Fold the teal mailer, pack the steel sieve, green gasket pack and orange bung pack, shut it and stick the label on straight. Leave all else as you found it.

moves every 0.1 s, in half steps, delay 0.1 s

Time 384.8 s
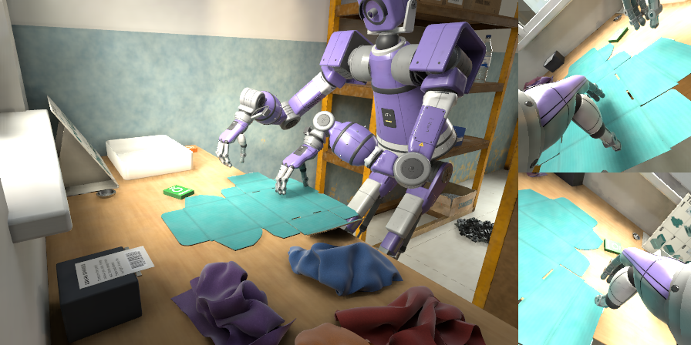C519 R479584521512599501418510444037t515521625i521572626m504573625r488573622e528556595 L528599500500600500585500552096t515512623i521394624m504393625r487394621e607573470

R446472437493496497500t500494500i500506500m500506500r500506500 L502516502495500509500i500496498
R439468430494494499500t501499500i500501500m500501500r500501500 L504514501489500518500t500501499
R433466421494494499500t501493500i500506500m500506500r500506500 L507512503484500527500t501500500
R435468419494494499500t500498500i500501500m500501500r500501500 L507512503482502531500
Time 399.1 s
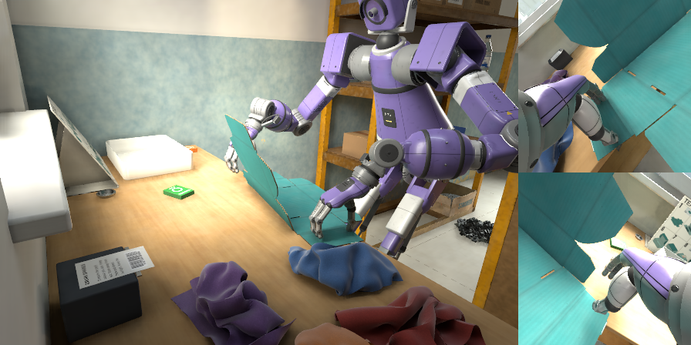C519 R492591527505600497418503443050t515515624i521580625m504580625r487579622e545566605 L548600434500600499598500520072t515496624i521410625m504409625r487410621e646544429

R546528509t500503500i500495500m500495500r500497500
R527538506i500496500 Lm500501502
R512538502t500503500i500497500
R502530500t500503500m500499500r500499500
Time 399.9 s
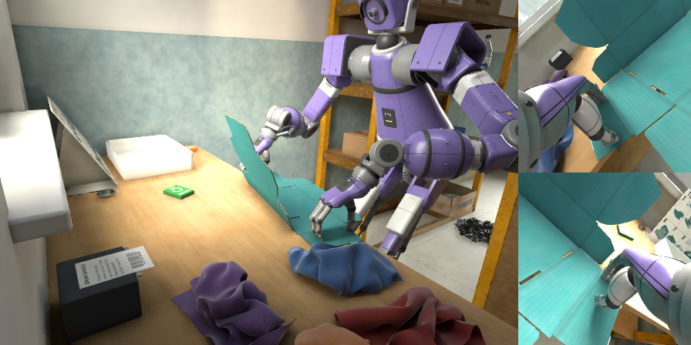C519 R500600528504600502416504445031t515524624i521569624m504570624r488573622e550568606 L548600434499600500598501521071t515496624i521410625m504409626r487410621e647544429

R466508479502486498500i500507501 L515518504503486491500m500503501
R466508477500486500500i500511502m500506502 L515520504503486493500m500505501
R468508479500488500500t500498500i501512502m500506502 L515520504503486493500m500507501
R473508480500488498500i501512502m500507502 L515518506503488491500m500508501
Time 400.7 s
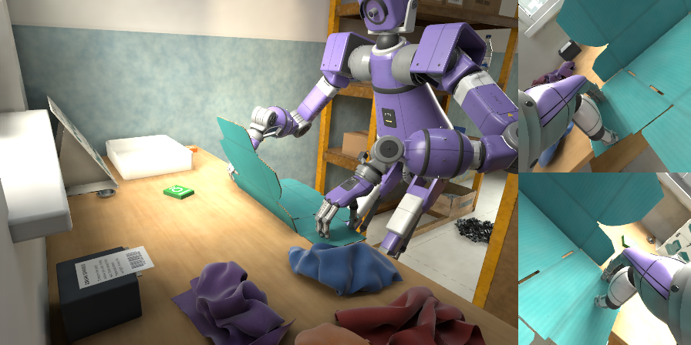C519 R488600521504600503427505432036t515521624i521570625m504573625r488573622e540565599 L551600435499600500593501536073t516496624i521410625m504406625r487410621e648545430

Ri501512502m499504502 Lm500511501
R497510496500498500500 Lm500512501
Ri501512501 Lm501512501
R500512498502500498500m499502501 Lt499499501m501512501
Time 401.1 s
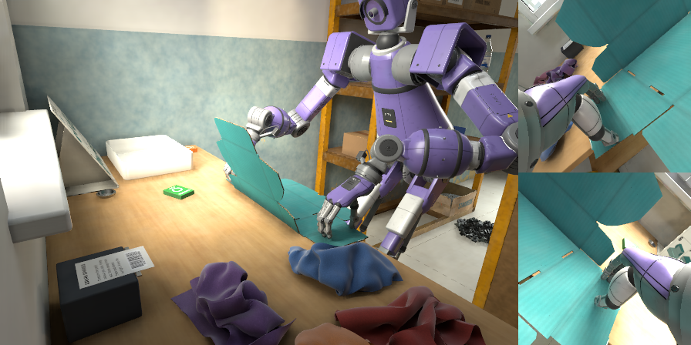C519 R487599519503600503428504430038t515521624i521572626m504575626r488573622e540565598 L551600435499600499592501538073t515497624i521410625m503408625r487410621e648546430

Lm501513500
Lt499499500i500499500m501512500r500499500
Rm499501501 L509496505t499500500
L509462507
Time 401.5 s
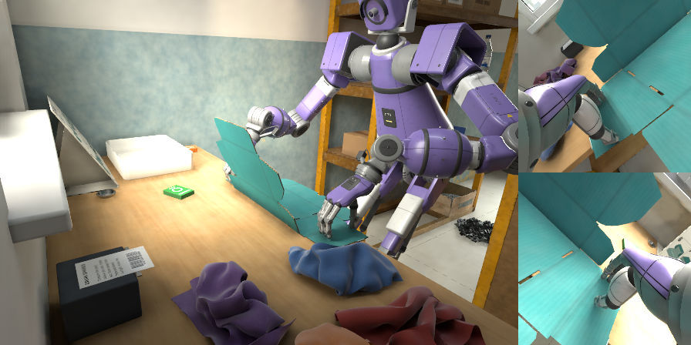C519 R487599519503600503428504430038t515521624i521573626m504574626r488573622e540565598 L552599436501600500592499539068t515496625i521410625m504416625r487409621e648545430

R502500502t500498500i502513500m499503501r500502500 L502444516502498498500t500506500i500494500m501496501r500494500
R505482507502504498500t500499500i502512501m500502501r500501500 L496456529500496500500t500504500i500497501m500492501r500499500
R502448510500508498500t500495500i501509499m500506500r500505500 L489478558500492502500i500497500m500488500r500497500
R494412513499512496500t500497500i499496499m501502499r500503500 L483490588498490502500t500504500i500497500r500498500
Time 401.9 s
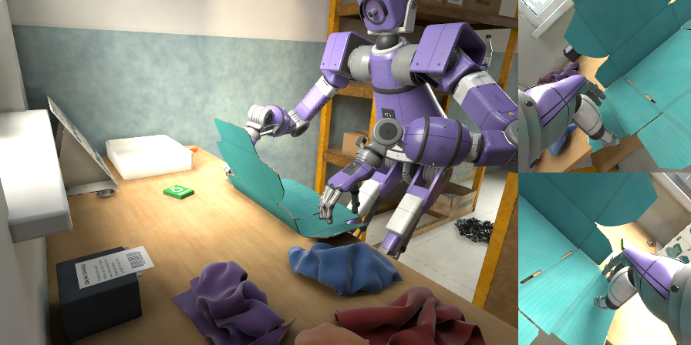C519 R487594520504600503426505433047t515519624i522585626m503577627r488575622e539564599 L552591443501600500591499542077t515501625i521406626m504411626r487406622e646546430

R474400512495512491500t500492500i499498499m500505499r500507500 L475496603498490502500t500505500i500495500m500490499r500494500
R448406506490510485500t500497500i499494500m500500499r500502500 L469500602500490500500t501507500i500493500m500494500
R440414493490508485500t500493500i500502500m500505500r500507500 L466506596500492500500i500496500m500493500r500494500e425556550
R445416482492506487500t500499500i500499500m500501500r500501500 L462508595500494500500t500503499i500496499r500494500e421548555
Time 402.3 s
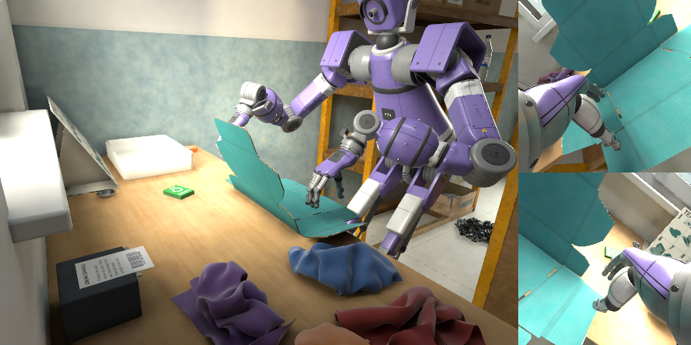C519 R478574521512599497422507438053t515513625i521581625m504581625r487581622e528558594 L545591464500600500588500548093t515508624i521398625m504401626r487400622e632560440

R459414470495502493500t500494500i500505500m500506500r500506500 L460510593500494500500t500504499i500496499m500493500r500494500e423544562
R475410457i500504500 L458512593500494500500t500508497i500493497m500493498r500495499e425538568
R485420440 L456518596t500505499i500497499m500494499r500496499e428532572
R489440425t500499500i500501500m501500500r500501500 L452522598t500508497i500494497m500493497r500493497e430524573
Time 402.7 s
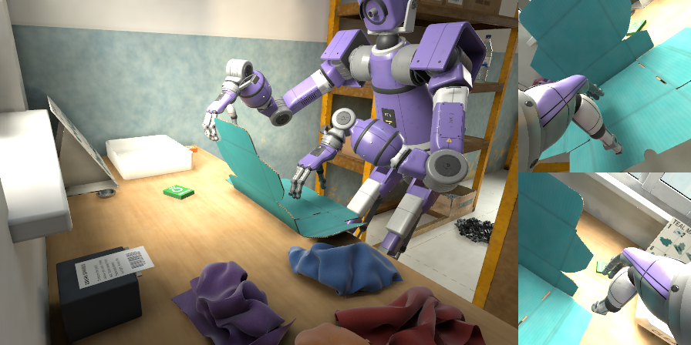C519 R472556512516599494421509439064t515508625i521586625m504586625r487586622e518548581 L536593484500600500586500552096t515514622i521394624m504393624r487393621e616568454

R494464410 L456528586t500504498
R503490402i500499500m500499500 L469532559i500495497
R512514409t500503500i500498500r500499500 L483534535502500500500t500500499
R518536434t501508500i500496500m500498500 L494532513502500498500
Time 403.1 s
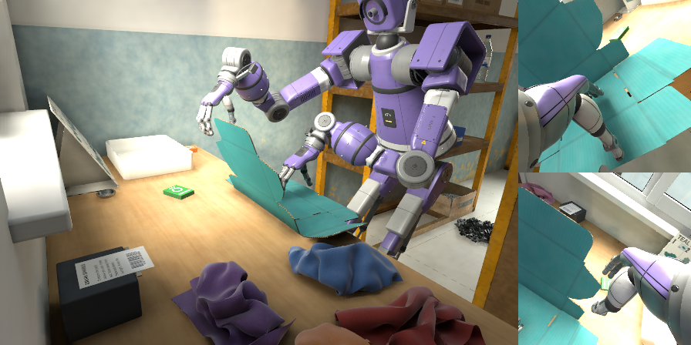C519 R473552493516599495422509439063t515508625i521585625m504586625r487586622e516543564 L529600498500600500586500552096t515519620i521392623m504388622r487387619e607571465

R521540462t500502500i500498500m500499500 L498528502502500498500
R519532489t500498500i500501500 L502526500503500495500i500495497
R519520505 L502528500i501494496
R522510515t500498500i500501500r500499500 Li501493495
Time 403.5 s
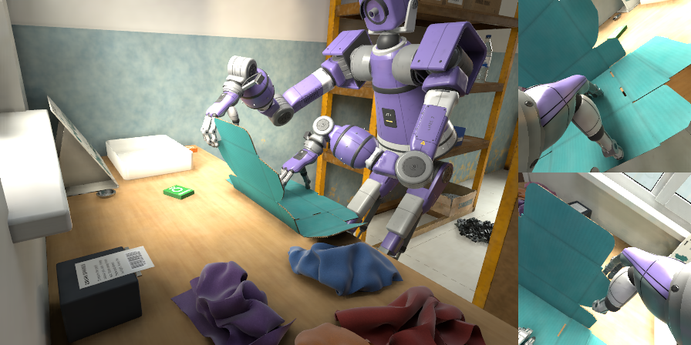C519 R478559489515599494421509439060t515509625i521584625m504585625r487586622e519547563 L528601499498600499585502552096t515518620i520392623m503388620r487387619e608572466

R523502519500498500500t500498500i500501500m500501500r500501500 Li501493494
R519500519500494498500t500499500r500501500 Li501494494
R515496520501486496500t500498500i500502500m500502500r500502500 Li500499499m502500503
R515494520501478496500t500499500i500501500m500501500r500501500 Lt500496501m502497500
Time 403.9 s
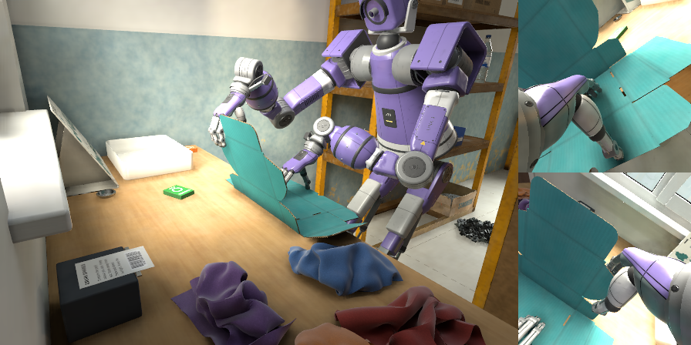C519 R482558493516599495425509435063t515508625i521586625m504586625r487586622e519550568 L528601499498600499585503552096t515519620i521384617m503388620r487387619e608572466

R513490518501472496500t500498500i500502500m500502500r500501500 Lt500489503i500506503m501499500
R513488518501466496500t500499500i500501500m500501500 Lt500483505i500509504m501501501
R513488520501462496500t500498500i500501500m500502500r500502500 Lt500483504i500509503m501503502
R515492522501460496500t500499500m500501500r500501500 Lt501484503i500508503
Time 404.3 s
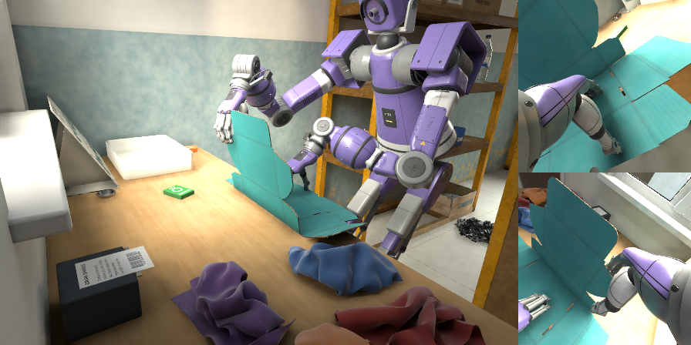C519 R486556497519598500443511419066t515507625i521588625m504587625r487588622e518548571 L528602499498600499585502552096t515507623i521390621m503388619r487387619e608572466

R517494522499462496500t500497500i500502500m500502500r500502500
R522496523497464496500t500499500i500501500m500501500r500501500 Lt500492501i500506502
R529502530497464496500t500495500i500504500m500505500r500505500 Lt500496501i500505502
R539508541496464499500t500499500i500501500m500501500r500501500e507508545 Lt500498500i500504501
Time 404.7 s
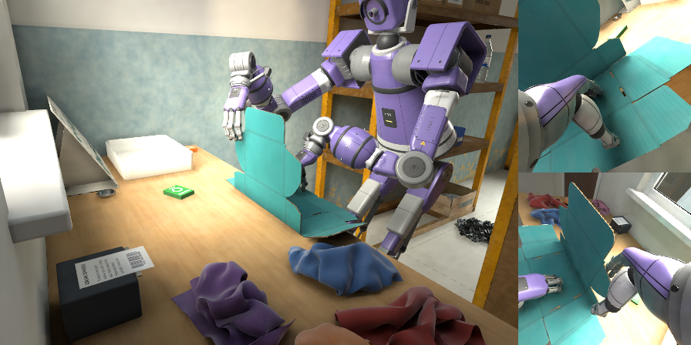C519 R491555503520598504467511406071t515504625i521590625m504589625r487590622e518548576 L528602499498600500585502552096t515501624i521391621m502388619r487387619e608572466

R543514542492464501500t500494500i499507500m500506500r500506500e513512557 Lt500499500i500503501m502501502
R538520539490466502500t500498500i499503500m500501500r500501500 Lt500501500
R528536526486470502500t500495500i500506500m500505500r500505500 Lt500502500i500504502m502503504
R514556512480474503500t500498500i500503500m500502500r500502500 Lt500506499i500503502
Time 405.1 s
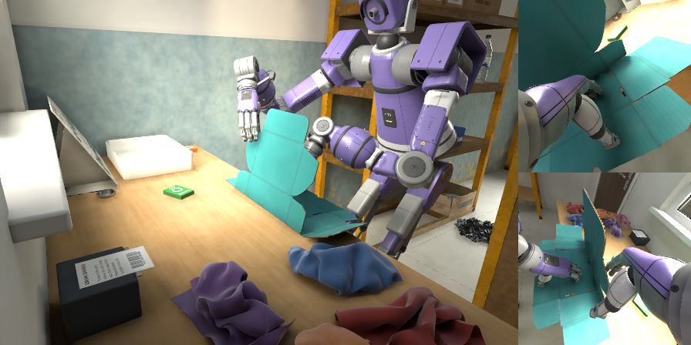C519 R500559511517599501492503400081t515500625i520597625m504593626r487594622e522552587 L528602499498600500585502552096t515502624i521391621m503389619r487387619e608572466

R503580506474480502500t500497500i500504500m500504500r500504500
R499598504468488501500i500501500m500502500r500502500 Lt500506499i500502501m501502503
R494596501463494498500 Lt500506499i500500501m501501503
R489590494462496492500i501498500 Lt500506499i500499500
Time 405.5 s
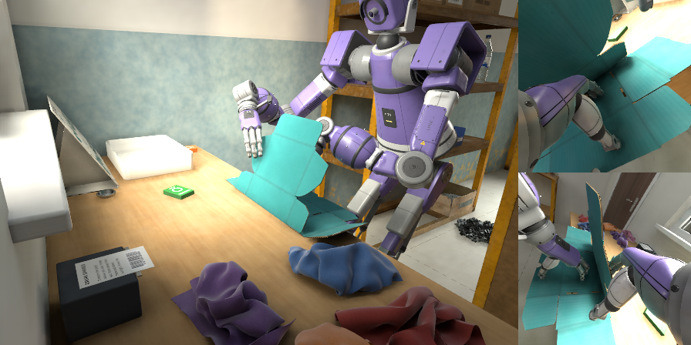C519 R500577511517597480502480402087t515497625i520601625m504597626r487598622e534562595 L528601499498600499585502552096t515508623i521392622m503389620r487387619e608572466

R482578489464496487500i501498500 Lt500506498m501500502
R482564489466498489500i501497501 Lt500505498i500499499
R485554494468502491500i500497501 Lt501505498
R492544501473504494500i500496501 Li500499499
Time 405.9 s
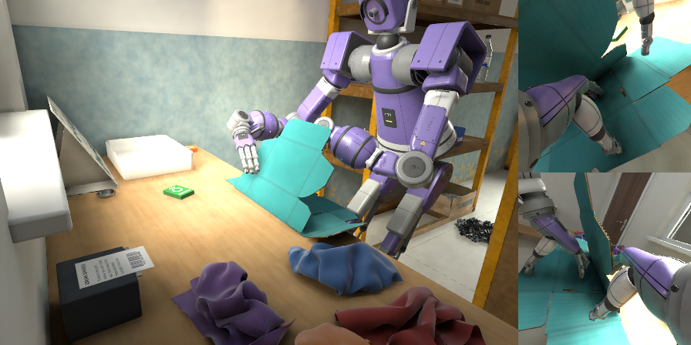C519 R497591509525586456500455411087t515497625i521600625m504597626r487598622e542568592 L528602499498600499585503552096t515514621i521391622m502388620r487387619e608572466

R495534507477508495500 Lt500501500
R493526509479512495500i500496500 Lt500498501i500501501
R495524507485510496500i500498500r500498500 Lt500495501i500502501m502502502
R500524500t499503501i500497501m500499500r500495500 Lt500495501i500503501m502503503
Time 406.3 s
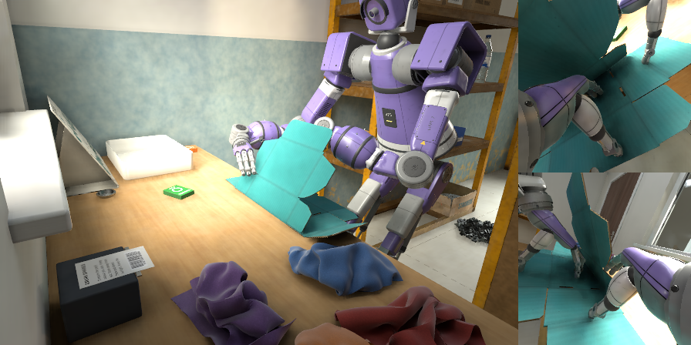C519 R496593511524578442493442419082t518500625i521598625m504597626r487597622e546571591 L528602499498600499585503552096t515514621i521390622m502387620r487387619e608572466

Rt498502500 Lt500497501i500502501m502503503
Rt497500500m500498500r500496500 Lt500499501m502502503
Rt497501500
Rt497500500 Lt500501500i500501500
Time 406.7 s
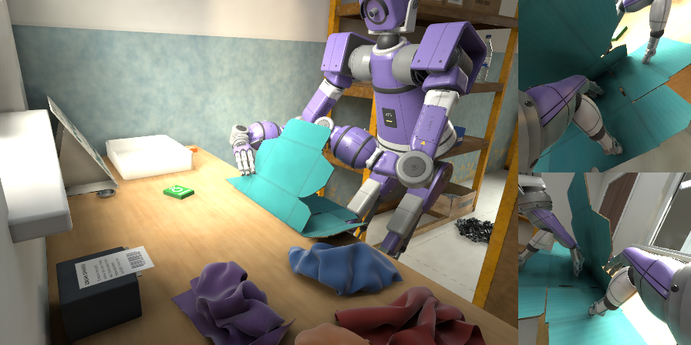C519 R495593511524578442493442419080t518502626i521599626m504595626r487592622e547571592 L528602499498600499585503552096t515513622i521390622m502387620r487387619e608572466

R504516489502502498500t497499500
R504506485508506499500 Lt500502499i500500499m502501502
R505502481514508498500t498498499i499497500 Lt500503499i500499500
R505500477516508498500
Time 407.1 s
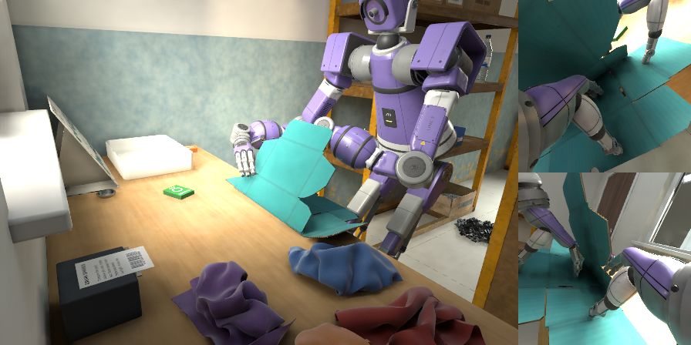C519 R496593510522582447489448415082t515499625i521596626m504595626r487592622e547571593 L528602499498600499585503552096t515514621i521390621m503388620r487387619e608572466

R507502477514506498500t501503500i500498500 Lt501500500i500501501
R506504475512504498500t500497500i501501500m500502500r500506500 Lt500499500i500501500
R505508481508504499500 Lt500500499
R495500507496500501500 L498502498500500500500t500501500
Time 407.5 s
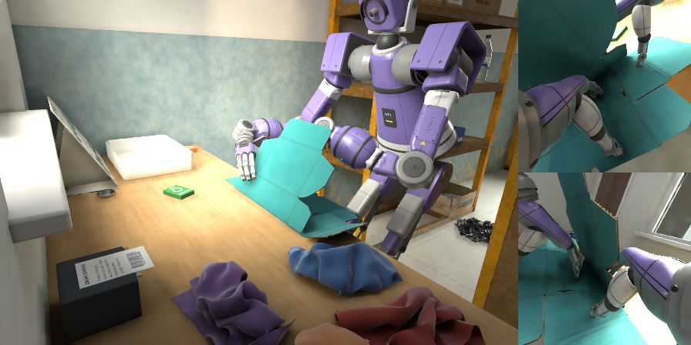C519 R497594505522586454485456411084t515498625i521597625m504596626r487596622e546571592 L528602499498600499585503552096t515515621i521390622m503388620r487387619e608572466

hold
R497500507498498500500t500498499
Li500499500
R500500500
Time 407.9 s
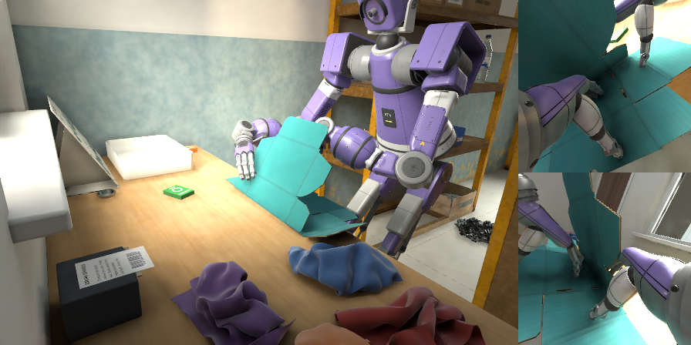C519 R497594507522585452486454412086t515497624i521598625m504597626r487597622e546571592 L528601499497600498585504552096t515516621i521390622m504388622r487387619e608572466

Ri501498500
R502500498 L502508500503500495500t500501500
R505502491504502499500i501498500 L506518499506502489500
R508506487506502501500i501498500 L508524499508504487500t500501499
R505512491504502499500i501498500 L508526497506502489500
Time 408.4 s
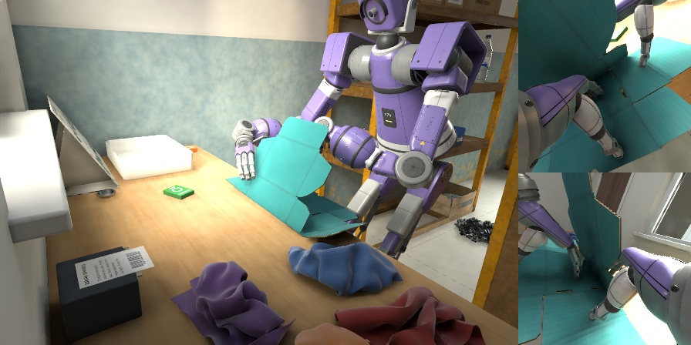C519 R497594506522586453485455412086t515496624i521597625m504597626r487597622e546571592 L528601499499600500585501552096t515517621i521389621m504386620r487387619e608572466

R499518496
R498524500500502500500 L506524497t500499500
R500526500 L506516499t500496501i500503501m500504503
R502526498t498500500i500498501 L510500498505500491500
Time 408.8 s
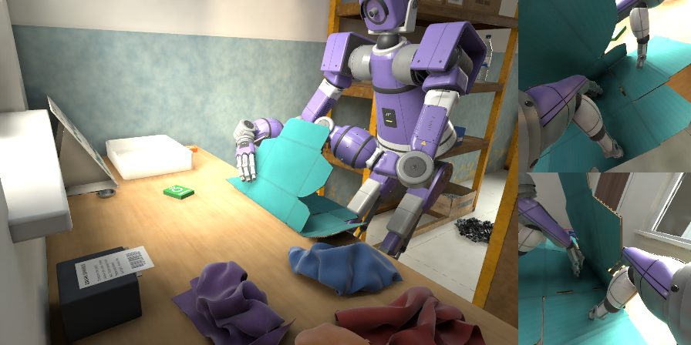C519 R497595506520586454484456411085t517498624i522597625m504597626r487597622e547571592 L529602499498600500586501552096t515516620i521388621m504385619r487387619e608572466

L514486496503500493500t500496501i500504501
Rt496498500i499498501 L516484487t500504499i500499500m500503502
Rt494498500i499497501 L526488472502502498500i500497499
L541496449502504498500m500499500e545490451
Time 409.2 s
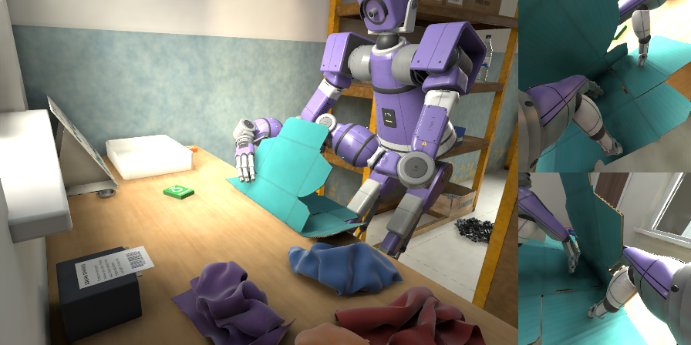C519 R497595506520587455484458411084t519498625i521598625m504597626r487597622e546571592 L532599497501600501586499551096t515515621i521390622m504388622r487387619e611572463

Rt493497500 L556500433502504498500e567484433
Rt493497499 L566500417500506500500
Rt492497499 L570500412500508500500t500499500i500501500m500501500r500501500
L564498413500508498500
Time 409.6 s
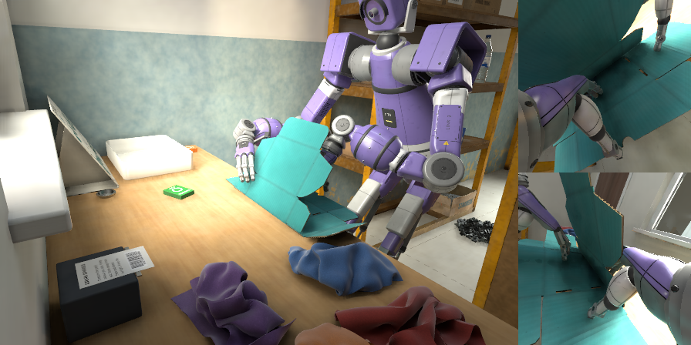C519 R497595505520587455484458411084t518498625i521597626m504597626r487597622e546571592 L545598482501600501588499548096t515518620i521388621m504388622r487387619e629566448

Rt491497499 L560496414500508498500t500499501r500503502e588438430
L556496406500510500500t500495502i500503502m500502501e592420427
Rt490496498 L552492401500510500500t500498502m500503502r500503502
Ri501498500 L538490407502512500500t500497502i500504503m500504503r500503501
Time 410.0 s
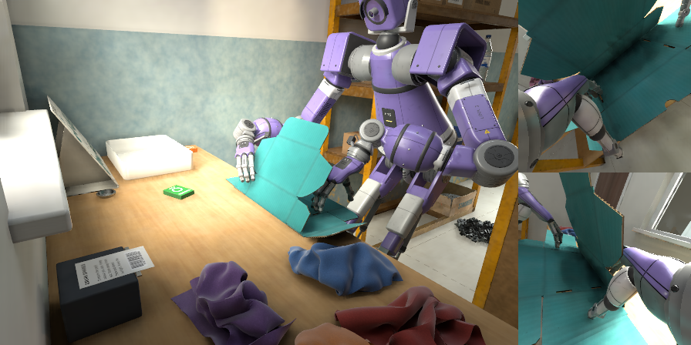C519 R497595505521587455484458411084t517498625i520597626m504597626r487597622e546571592 L558597463501600500591499541096t515515621i521390622m504389623r487390620e648551434

Rt490496498 L520486404500514498500t500495501i500503501m500502500r500505501
Ri501499500 L493480402500520498500t500498501i500502501m500501501r500502501
Rt489496498 L467478404502522500500t500494502i500505502m500506501r500506501
L441484416502520498500t500492501i500508500m500511501r500510500
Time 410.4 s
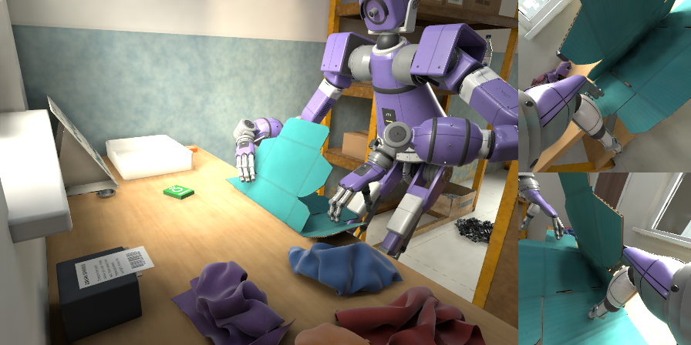C519 R497595505521587455483458411084t517497625i521596625m504597626r487597622e546571592 L561594443502600500596498529096t515511623i521396625m504392624r487394622e654535426

L432498440502516498500t500490501i500512500m500511500r500512500
Rt489496498i501499500 L444508466500510498500t500489500i500511500m500512500r500511500
R504524499494496501500t488496498 L467516485500504498500t500493501i500502501m500502501r500505500
L485528494t500499500i500502500m500501500r500501500
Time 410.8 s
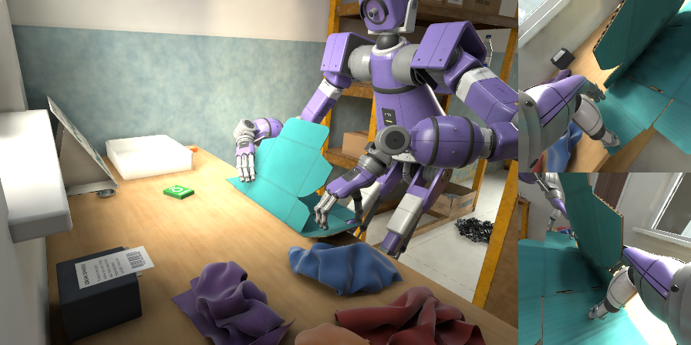C519 R497595505521587455483458411085t517497624i521597625m504597626r487597622e546571592 L549593432503600501598496519076t515499624i521409625m504407625r487408622e645539426

L494538499t500499500i500499500m499500500r500501500
R502524498496498501500t487495498 L498550500t500488500i500506500m500505500
L500548500t501476499i500511501m500508500
L502534502t501473498i500514500m501508500
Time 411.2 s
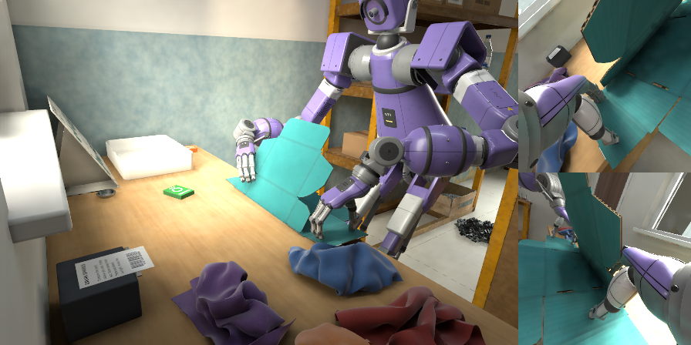C519 R497595505521587456484458411084t516497624i521597625m504597626r487597622e546571592 L548600431502600501598498519066t515492625i521411626m504409625r487409622e644542427

R502524498 L506534501501500492500t500509499i500498499m500500501
Lt500514499
Rt487494498 Lt500518500
Lt499517499i500496500m500496501
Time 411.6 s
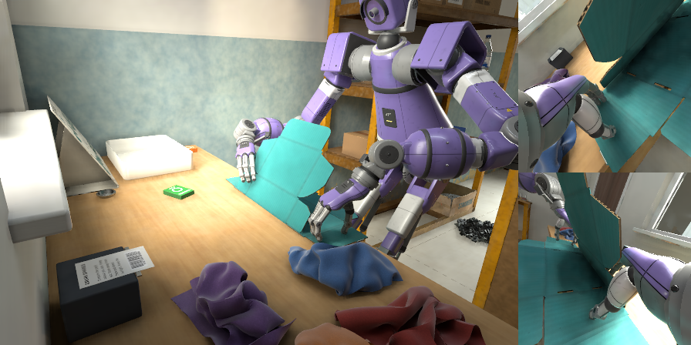C519 R497595505521587455484458411084t515498625i521597625m504597626r487597622e546571592 L547600431501600500598499519062t515490624i521413625m504413624r487409622e644542427

Rt487493497i501500500 Lt499512499
R502526498496494503500 Li501496501m500496502
R505528495503482504500 Lt500497500m500496502
R509530493509472507500 Lt500493501
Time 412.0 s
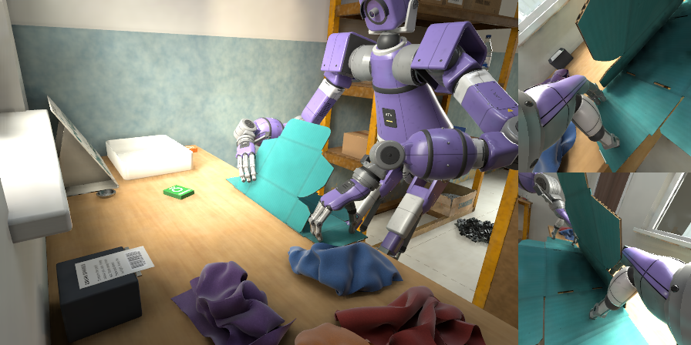C519 R498595505521588457487459410084t514498625i521597625m504597626r487597622e544570591 L547600431499600500598501519078t514504623i521411625m504411624r487409622e645542427

R511530492511468508500t488492496i501499501 Li501496500m500496502
R509532495513472506500t489492496
R507532495513476506500 Lt501496500
R507532495511480506500 Lt501495500
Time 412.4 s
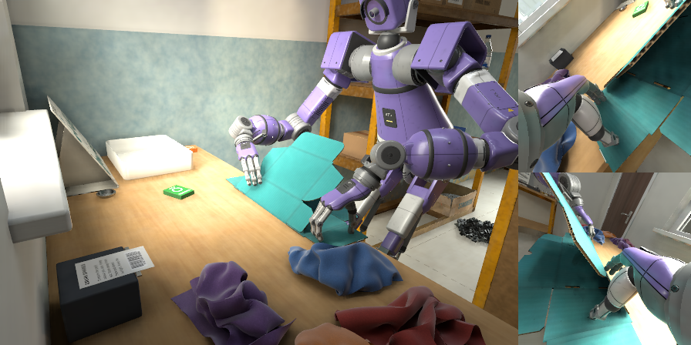C519 R500596504524593471506469405085t515498624i520599625m504597626r487597622e538567588 L548600431499600500598501519073t515499624i521411625m504411625r487409622e645542427

R506530497507486505500t488492497i502497501 Lm499495502
Ri503496501
Ri504495501 Lt500497501
Rt494495498 L504532501t500497501i500495500
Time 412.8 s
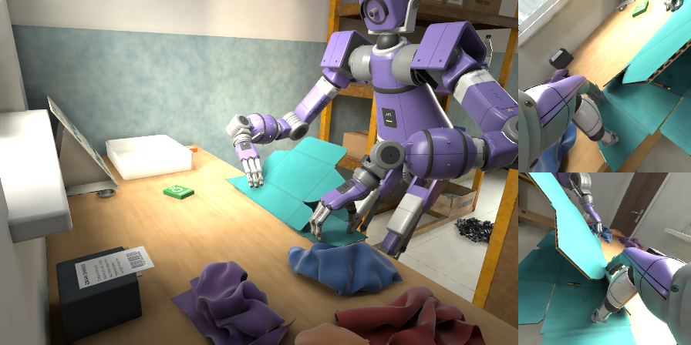C519 R500596504523594475512472405089t511495623i519599625m504597626r487597622e537566587 L548600431500600500598501519071t515497624i521411625m504411625r487409622e645542427

R506530499504494499500t495496498i504495501
Rt495497499i505494502 L504532501t500497500m499494502
Rt496498499 Li501495500
Lt501497500
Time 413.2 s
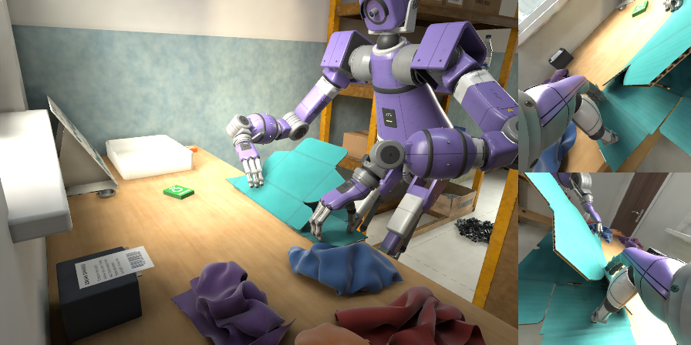C519 R500596504523594475512472405089t511494623i519599625m504597626r487597622e537566587 L548600431500600500598500519070t515496625i521411626m504411625r487409622e645542427

Rt497499499i505493501
Rt498500500
Rt498501500i505493501 Lm500494502
Rt499502501
